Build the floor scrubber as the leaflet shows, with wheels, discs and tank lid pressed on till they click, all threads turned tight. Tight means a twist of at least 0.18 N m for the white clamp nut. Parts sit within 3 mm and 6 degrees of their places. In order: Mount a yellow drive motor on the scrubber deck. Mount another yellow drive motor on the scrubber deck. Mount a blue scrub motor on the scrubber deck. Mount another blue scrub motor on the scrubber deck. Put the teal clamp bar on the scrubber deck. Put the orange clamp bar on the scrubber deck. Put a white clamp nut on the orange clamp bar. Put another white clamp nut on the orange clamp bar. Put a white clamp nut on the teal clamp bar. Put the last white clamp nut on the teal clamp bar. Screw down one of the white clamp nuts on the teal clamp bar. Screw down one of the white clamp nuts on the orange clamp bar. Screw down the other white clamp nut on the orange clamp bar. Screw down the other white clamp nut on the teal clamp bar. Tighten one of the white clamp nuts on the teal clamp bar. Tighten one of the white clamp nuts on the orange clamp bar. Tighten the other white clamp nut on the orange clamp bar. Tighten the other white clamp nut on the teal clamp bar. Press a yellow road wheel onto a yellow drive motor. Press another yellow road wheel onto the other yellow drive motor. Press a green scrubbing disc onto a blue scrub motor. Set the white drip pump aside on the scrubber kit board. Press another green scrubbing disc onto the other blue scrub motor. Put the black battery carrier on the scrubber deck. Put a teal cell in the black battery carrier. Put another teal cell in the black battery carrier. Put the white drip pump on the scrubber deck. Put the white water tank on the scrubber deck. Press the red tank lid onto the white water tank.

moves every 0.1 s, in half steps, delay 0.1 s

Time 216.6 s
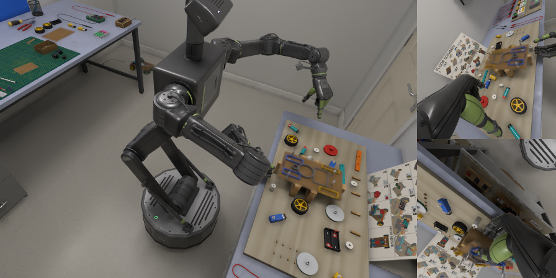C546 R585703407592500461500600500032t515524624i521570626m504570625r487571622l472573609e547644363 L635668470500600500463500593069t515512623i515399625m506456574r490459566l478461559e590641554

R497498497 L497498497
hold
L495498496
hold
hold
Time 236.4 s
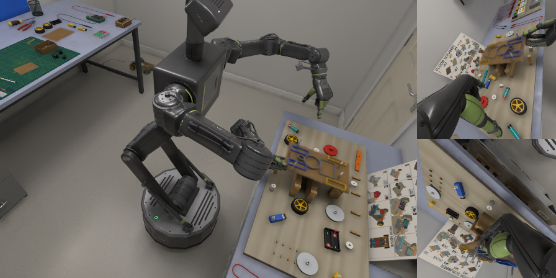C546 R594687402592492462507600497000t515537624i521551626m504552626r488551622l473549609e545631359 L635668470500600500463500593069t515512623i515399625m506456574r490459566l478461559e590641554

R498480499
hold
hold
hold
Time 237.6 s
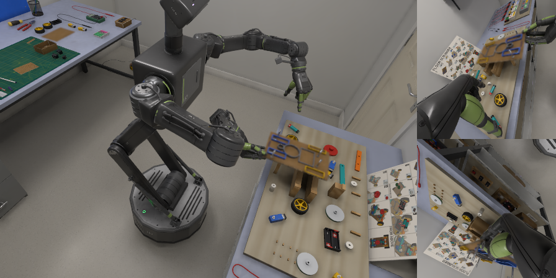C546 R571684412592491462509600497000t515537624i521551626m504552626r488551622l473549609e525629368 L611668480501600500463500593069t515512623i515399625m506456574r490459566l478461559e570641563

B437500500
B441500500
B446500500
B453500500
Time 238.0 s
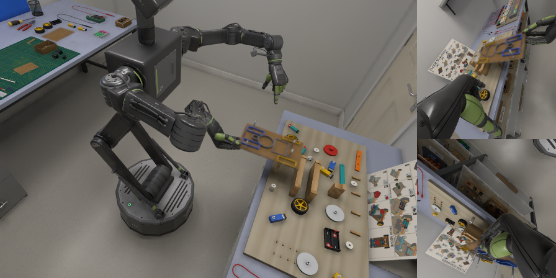C546 R546684423592491462508600497000t515537624i521551626m504552626r488551622l473549609e500629378 L587668490500600500463500593069t515512623i515399625m506456574r490459566l478461559e546641573

B463500500
B475500500
B488500500
B497500502
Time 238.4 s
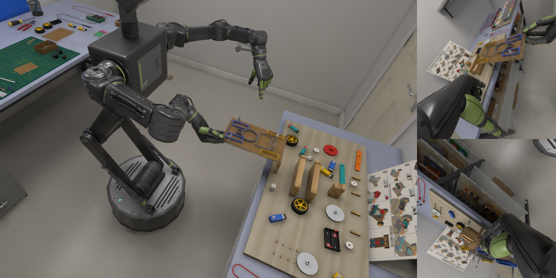C546 R532684429592491462509600497000t515537624i521551626m504552626r488551622l473549609e484629384 L573667496501600500463500593069t515512623i515399625m506456574r490459566l478461559e530642579

B500501507
B498502514
B496503521
B494504528
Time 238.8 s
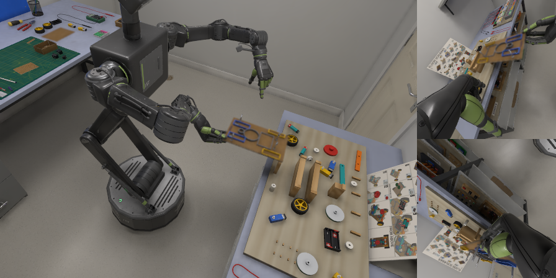C546 R536685431593492464508600497000t515537624i521551626m504552626r488551622l473549609e486629386 L575669499500600500460500592069t515512623i515399625m506456574r490459566l478461559e528642582

B492505535
B491506541
B490506546
B489507552
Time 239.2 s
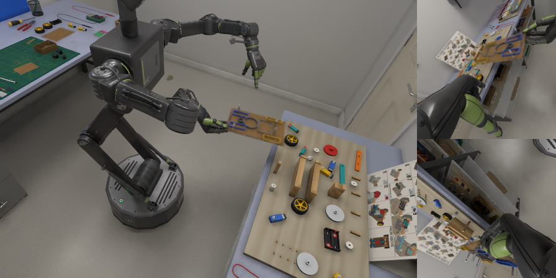C546 R538684447596491475509600498000t515537624i521551626m504552626r488551622l473549609e494629395 L569668519500600500450500587069t515512623i515399625m506456574r490459566l478461559e515641594

B488508558
B487508562
B486508566
B485509571
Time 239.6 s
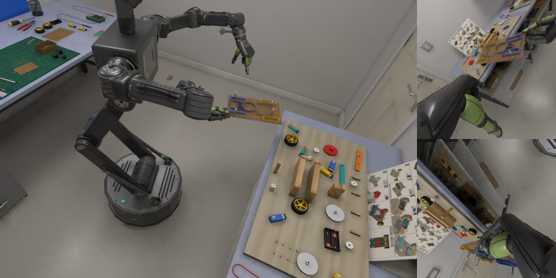C546 R540685471599491492509600500000t515537624i521551626m504552626r488551622l473549609e505629412 L558668548500600500436500577069t515512623i515399625m506456574r490459566l478461559e492641611

B485510575
B484510578
B483510580
B483511583
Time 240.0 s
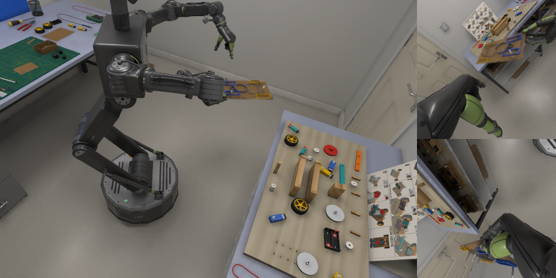C546 R536685502599491515509600502000t515537624i521551626m504552626r488551622l473549609e515629435 L536668580500600500420500560069t515512623i515399625m506456574r490459566l478461559e459641628

B483511584
B482511584
B481511585
B482510585
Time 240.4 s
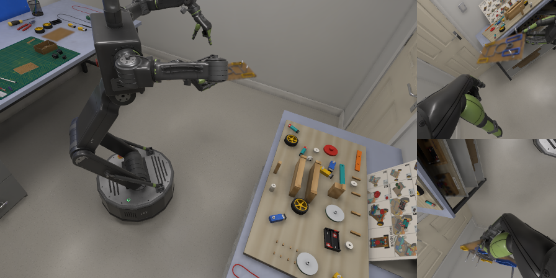C546 R524685534592491539508600504000t515537624i521551626m504552626r488551622l473549609e520629464 L504668611500600500407500538069t515512623i515399625m506456574r490459566l478461559e418641636

B483510583
B483510582
B483511581
B483510579
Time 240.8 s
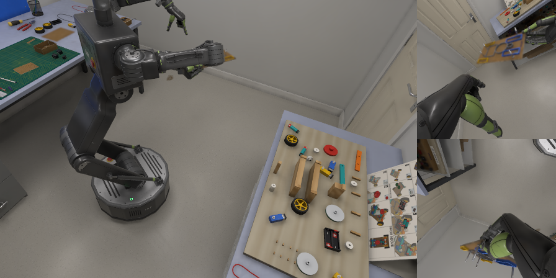C546 R504685562579491561507600506000t515537624i521551626m504552626r488551622l473549609e518629494 L466668631500600500401500513069t515512623i515399625m506456574r490459566l478461559e376641635

B484510575
B485509572
B486509567
B487508563
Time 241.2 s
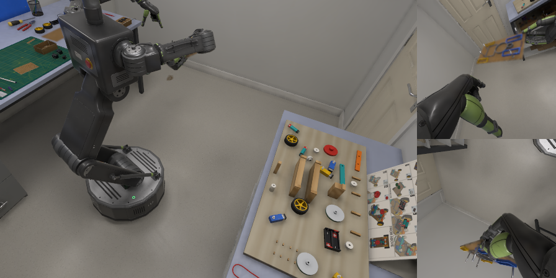C546 R480684582563491577505600507000t515537624i521551626m504552626r488551622l473549609e509629520 L428668641500600500400500491069t515512623i515399625m506456574r490459566l478461559e338641624

B488508558
B489507554
B490506549
B491505543
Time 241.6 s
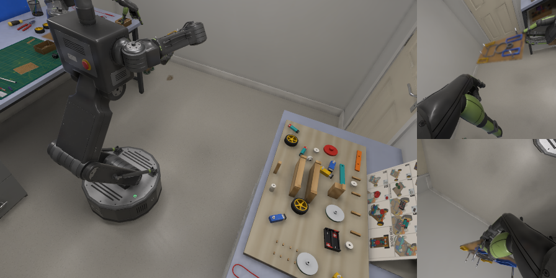C546 R460685594549491587504600508000t515537624i521551626m504552626r488551622l473549609e499629538 L398668642500600500404500474069t515512623i515399625m506456574r490459566l478461559e312641609

B493505536
B494504529
B495503523
B497503516
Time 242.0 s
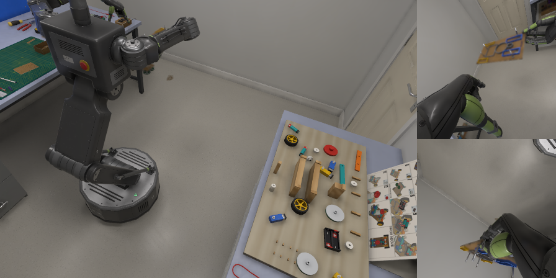C546 R447685599540491591503600508000t515537624i521551626m504552626r488551622l473549609e491629548 L380668641500600500407500464069t515512623i515399625m506456574r490459566l478461559e297641598

B498502510
Rt509551464m501490495r501493497
hold
hold
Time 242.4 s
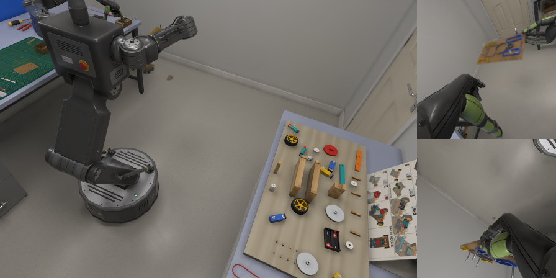C546 R444685600537491592503600508000t515537624i521550626m505552626r487551622l473549609e488629551 L376668640500600500408500461069t515512623i515399625m506456574r490459566l478461559e292641594

hold
hold
hold
R519502491502504501500
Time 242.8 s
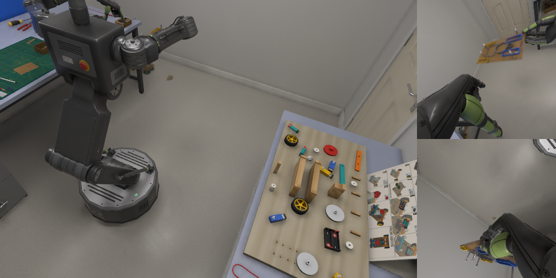C546 R444685600537491592503600508000t515537624i521550626m505552626r487551622l473549609e488629551 L376668640500600500408500462069t515512623i515399625m506456574r490459566l478461559e292641594

R541510483502510501500
R560516476502516501500
R568518475502518501500
R575518473500520500500
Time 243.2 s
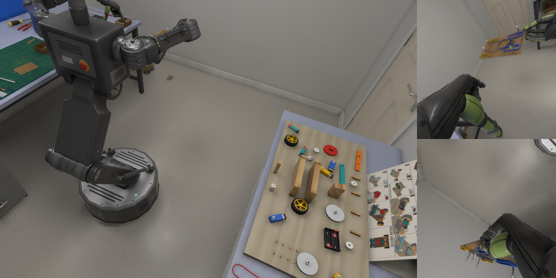C546 R453687597545491589503600508000t515537624i521550626m505552626r487551622l473549609e492631548 L376668640500600500408500462069t515512623i515399625m506456574r490459566l478461559e292641594

R575520473500522500500
R578520472502522501500
R578520472502520501500
R578520472502520501500
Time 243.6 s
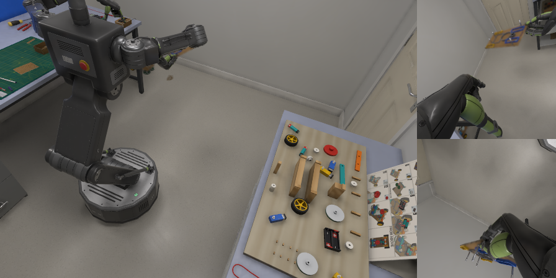C546 R470692591558492581505600507000t515537624i521550626m505552626r487552623l473549609e500633539 L376668640500600500408500462069t515512623i515399625m506456574r490459566l478461559e292641594

R578522472500522500500e536520450
R575520473500522500500e538526445
R575520473500520500500e536532438
R578520472502520501500e531524439
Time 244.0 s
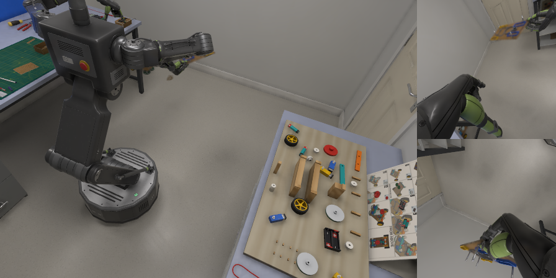C546 R488697585570492571505600506000t515537624i521550626m505552626r487552623l473549609e508637529 L376668640500600500408500462069t515512623i515399625m506456574r490459566l478461559e292642594

R577518474502520501500
R577520474500520500500e520516450
R578522472500522500500e518522447 L504498499498498499500
R573524466502522501500 L532496510490492491500
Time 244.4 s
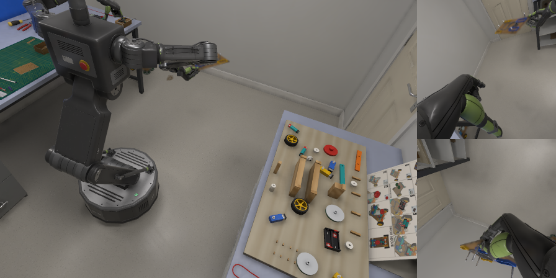C546 R505702579580493559506600504000t515537624i521550626m505552626r487552623l473549609e513641516 L376668640500600500408500461069t515512623i515399625m506456574r490459566l478461559e292641594

R567528460502522501500 L564494522482486482500
R551536451500522500500 L593496531474480475500
R537540442500524500500 L609498534468476469500
R524544434502524499500 L616502531462474467500
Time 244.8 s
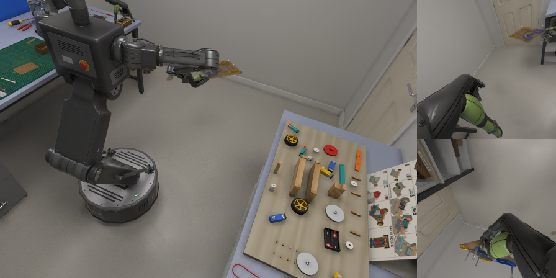C546 R518709569589493545506600503000t515537624i521550626m505552626r487552623l473549609e516644508 L392667645515598485413506451069t515512623i515399625m506456574r490459566l478461559e302644600

R515546431502522499500 L616504525459472469500
R511546430501522498500 L618508517454472471500
R511546430500522500500 L618514511452474473500e591524516
R510544432500522500500e496524493 L616522502449474474500
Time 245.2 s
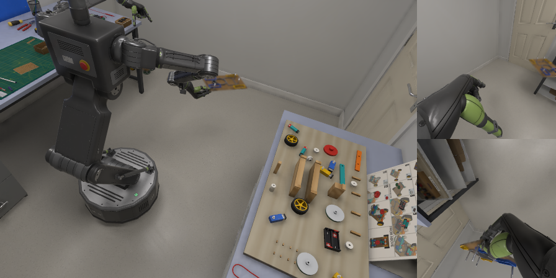C546 R522720554595493529507600502000t515537624i521550626m505552626r487552623l473549609e516650504 L419668649540582460426504433069t515512623i515399625m506456574r490459566l478461559e321649606

R509542436501520498500e497518497 L607524497450476478500
R506526460502514499500e496514499 L566516495469484486500
R500506485 L522504496
hold
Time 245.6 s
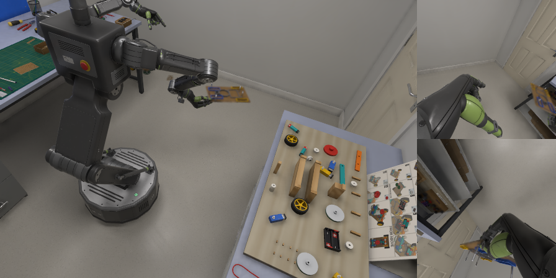C546 R524728543598494517506600502000t515537624i521550626m505552626r487552623l473549609e515654502 L439672648556563445435491424069t515512623i515399625m506456574r490459566l478461559e338654607

hold
hold
R500498500
L498498499
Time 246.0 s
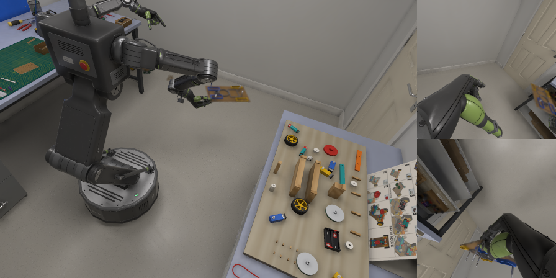C546 R524728543598494517506600502000t515537624i521550626m505552626r487552623l473549609e515654502 L438672648556563446436492424069t515512623i515399625m506456574r490459566l478461559e338654607

R498498501
hold
hold
hold
